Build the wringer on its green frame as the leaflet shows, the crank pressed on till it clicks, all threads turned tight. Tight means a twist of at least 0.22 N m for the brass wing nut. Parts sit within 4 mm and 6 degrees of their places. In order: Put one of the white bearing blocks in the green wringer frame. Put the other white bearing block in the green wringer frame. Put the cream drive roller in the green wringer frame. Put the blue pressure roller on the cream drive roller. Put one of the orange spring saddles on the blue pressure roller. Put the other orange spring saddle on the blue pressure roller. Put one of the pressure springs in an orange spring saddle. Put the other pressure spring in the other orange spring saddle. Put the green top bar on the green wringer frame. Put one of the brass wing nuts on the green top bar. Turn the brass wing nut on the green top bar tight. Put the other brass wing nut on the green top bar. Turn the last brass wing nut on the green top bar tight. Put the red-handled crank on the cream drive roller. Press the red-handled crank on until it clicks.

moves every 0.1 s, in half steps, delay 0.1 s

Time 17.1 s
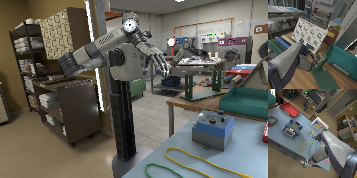C516 R519537421500600500573500432096t515488623i521606624m504606625r487607622l472604602e424521440 L656546609510566426401500486010t518470624i515435625m506455562r490457556l478458551e574577652

L527540402500470500500t500480493
L527538404500472500500
L521544415500474500500
L515548431500480500500
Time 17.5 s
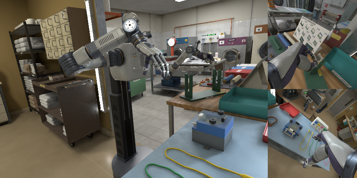C516 R519537421500600500573500432096t515488623i521606624m504606625r487607622l472604602e424521440 L662554590524566429405499468010t517470624i515435625m506455562r490457556l478458551e575580648

L508534463498488499500
L504514487
L500502500
hold
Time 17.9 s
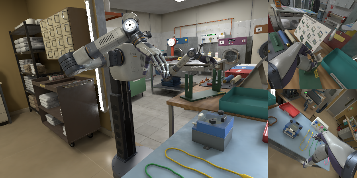C516 R519537421500600500573500432096t515488623i521606624m504606625r487607622l472604602e424521440 L664560583529566431408499460010t517470624i515435625m506455562r490457556l478458551e575583643

hold
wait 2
L501500502
Lt500480493
hold
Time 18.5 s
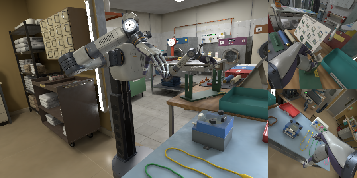C516 R519537421500600500573500432096t515488623i521606624m504606625r487607622l472604602e424521440 L664560583529566431408499461010t517470624i515435625m506455562r490457556l478458551e575583643

hold
L504506499503506497500
L506512500506512493500
L506516502504510493500
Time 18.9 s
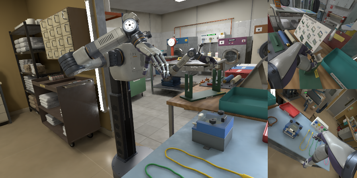C516 R519537421500600500573500432096t515488623i521606624m504606625r487607622l472604602e424521440 L664560583529566431408500462010t516470624i515435625m506455562r490457556l478458551e575583644

L504516501501506496500
L500518500501502498500
L500524500
L500542500
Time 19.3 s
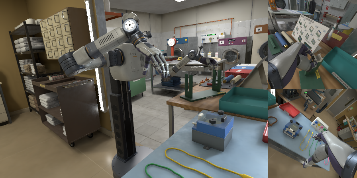C516 R519537422500600500573500432096t515488623i521606624m504606625r487607622l472604602e424521440 L665563583527567431406504467010t516470624i515435625m506455562r490457556l478458551e573584644

L500562500
L500572500
L500574500t500481494i503521493
L498574499
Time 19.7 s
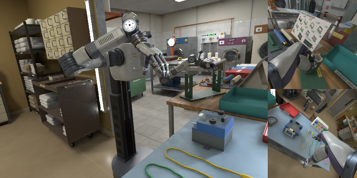C516 R519537422500600500573500432096t515488623i521606624m504606625r487607622l472604602e424521440 L665574583527567431406504467010t516470624i515435625m506455562r490457556l478458551e567588643

L498574499
L500572500e469514498
L500566500e475510499
L500550500e482508499
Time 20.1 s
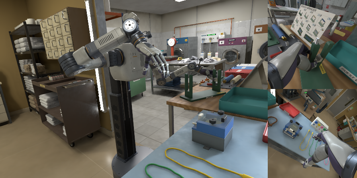C516 R519537421500600500573500432096t515488623i521606624m504606625r487607622l472604602e424521440 L665589583527567431406504467010t515470624i515435625m506455562r490457556l478458551e560592641

L498530499e488506497
L498514499e494502498
Le499502498
hold
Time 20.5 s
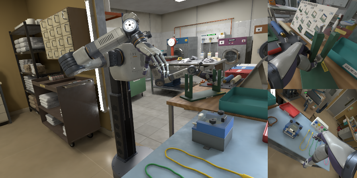C516 R519537421500600500573500432096t515488623i521606624m504606625r487607622l472604602e424521440 L665596583528566431406504467010t516470624i515435625m506455562r490457556l478458551e557594641

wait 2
Lt500490497i502511497
Lt500499500i500501500
Lt500502500i500498500
Lt500504500i500496500
Lt499508500i500493500m500500502r500501502l500501501
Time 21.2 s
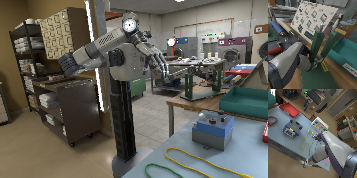C516 R518537422500600500573500432096t515488623i521606624m504606625r487607622l472604602e424521440 L665596583528567431406504467012t516471624i515433625m506455562r490457556l478458551e557594641

L500500500500502500500t499508500i500493500m500501507r500503503l501502505
Lt499505500i500497500m500502508r500502506l500501503
Lm500501507r500501504l501501505
L499496504m500500505l501501504
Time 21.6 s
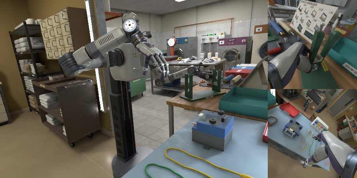C516 R519537421500600500573500432096t515488623i521606624m504606625r487607622l472604602e424521440 L665597583527567431406504467023t515479624i515426625m506457568r490460559l478460554e557594641

L497488512r500500502
L492478523r500500502l500501502
L489468534m500500501r500500502
L482466549500496500500r500500502l500500501
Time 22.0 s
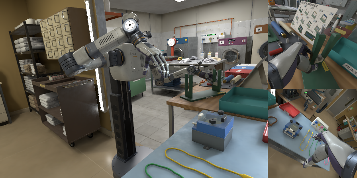C516 R519537421500600500573500432096t515488623i521606624m504606625r487607622l472604602e424521440 L664594585527567430406504467023t515479624i515427625m506457573r490460563l479461558e556593643

L480470565498490499500r500500502
L477482577494484500500r500500502
L476490587492480500500
L475492591492480498500
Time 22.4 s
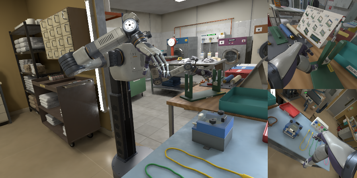C516 R519537421500600500573500432096t515488623i521606624m504606625r487607622l472604602e424521440 L660589598531566431408504462023t515479624i515427625m506457574r490460565l478461559e550591648

L475494593494478498500
L478496573496482499500
L489500539
hold
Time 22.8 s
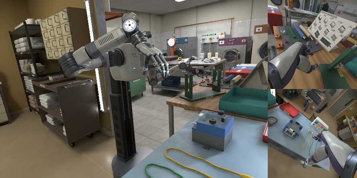C516 R519537422500600500573500432096t515488623i521606624m504606625r487607622l472604602e424521440 L655587615542562434414502449023t515479624i515427625m506457574r490460566l479461559e539592650

hold
L501500498
hold
hold
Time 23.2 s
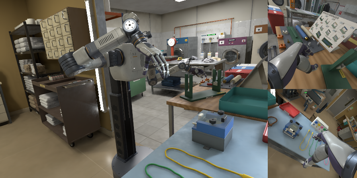C516 R519537421500600500573500432096t515488623i521606624m504606625r487607622l472604602e424521440 L655587617542562434415503448023t515479624i515427625m506457574r490460566l479461559e539592650

hold
L501500498
hold
hold
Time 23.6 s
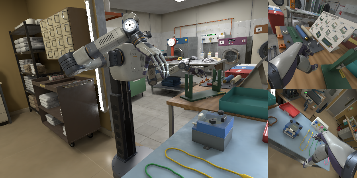C516 R519537421500600500573500432096t515488623i521606624m504606625r487607622l472604602e424521440 L655587616542562434415503448023t515479624i515427625m506457574r490460566l479461559e539592650

hold
B500503500
B500511500
L499500502 B501521500
B501533500
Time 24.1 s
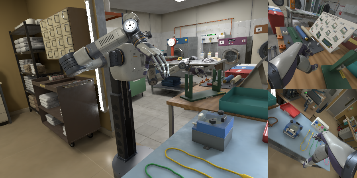C516 R520537423500600500573500432096t515488623i521606624m504606625r487607622l472604602e425521441 L657586618542562434415503448023t515479624i515427625m506457574r490460566l479461559e540592651

B501543500
B501552500
B501558500
L502502501 B501564500
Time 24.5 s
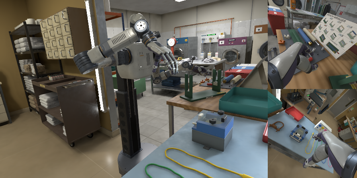C516 R533537437500600500573500432096t515488623i521606624m504606625r487607622l472604602e437521453 L670587632542562434415503448023t515479624i515427625m506457574r490460566l479461559e552592663

B502568500
B502568500
B501568500
B501566499
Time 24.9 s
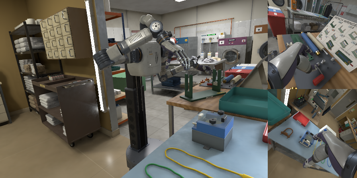C516 R554537457500600500573500432096t515488623i521606624m504606625r487607622l472604602e456521473 L690587652542562434415503448023t515479624i515427625m506457574r490460566l479461559e571592683

B502562499
B502555500
B501548500
B500538500
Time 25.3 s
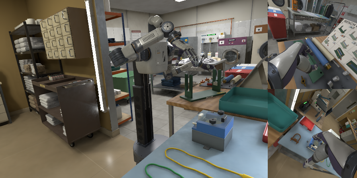C516 R571536475500600500573500432096t515488623i521606624m504606625r487607622l472604602e474521492 L708587670542562434415502448023t515479624i515427625m506457574r490460566l479461559e590592702

B500528500
B501516500
hold
hold
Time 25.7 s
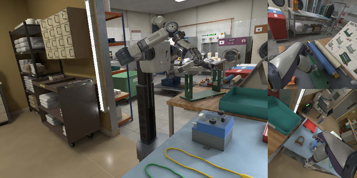C516 R578536483500600500573500432096t515488623i521606624m504606625r487607622l472604602e483521501 L715587678542562434414502448023t515479624i515427625m506457574r490460566l479461559e598592711

hold
hold
hold
hold
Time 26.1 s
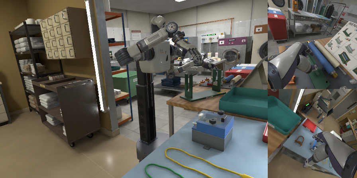C516 R577537482500600500573500432096t515488623i521606624m504606625r487607622l472604602e483521501 L714587677542562434415503448023t515479624i515427625m506457574r490460566l479461559e598592711

hold
hold
L498498499
hold
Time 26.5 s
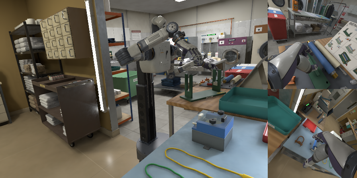C516 R578537482500600500573500432096t515488623i521606624m504606625r487607622l472604602e483521501 L715587677542562434415503448023t515479624i515427625m506457574r490460566l479461559e598592711

Lt500503500i500498500
L494514523498494499500i500497500
L485532554496484499500
L479544577494478498500
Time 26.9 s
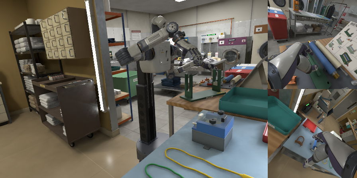C516 R578537482500600500573500432096t515488623i521606624m504606625r487607622l472604602e483521501 L714589680544562434416502446026t515482624i515424625m506457574r490460566l479461559e597592711

L478546581493476496500
L478548581493476496500
L478548579493478496500
L485534556496484499500
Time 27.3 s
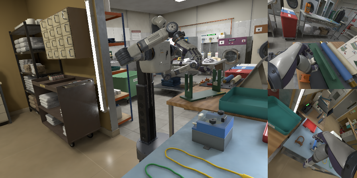C516 R578537482500600500573500432096t515488623i521606624m504606625r487607622l472604602e483521501 L710598696556557440426501433027t515482624i515424625m506457574r490460566l479461559e586595707

L493516527498492499500
hold
L502500501
hold
L502504499
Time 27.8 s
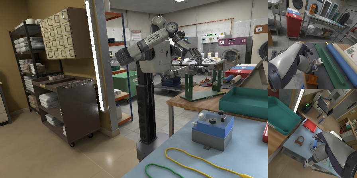C516 R578537482500600500573500432096t515488623i521606624m504606625r487607622l472604602e483521501 L709601702559556442429501429027t515482624i515424625m506457574r490460566l479461559e582595705

L510520492500498500500
L518536486
L519540484
L516534488
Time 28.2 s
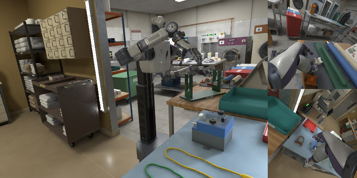C516 R578537482500600500573500432096t515488623i521606624m504606625r487607622l472604602e483521501 L711606700559556442430501429027t515482624i515424625m506457574r490460566l479461559e584597703

L511528489
L508522492
L504514495
hold
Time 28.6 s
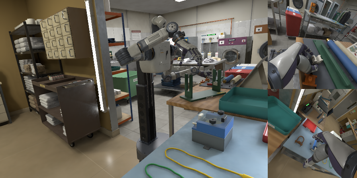C516 R578537482500600500573500432096t515488623i521606624m504606625r487607622l472604602e483521501 L713611698560556442430501429027t515482624i515424625m506457574r490460566l479461559e586598700

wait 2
Lt500494500i500505500
hold
Li500505500
Lt500496500i500505500
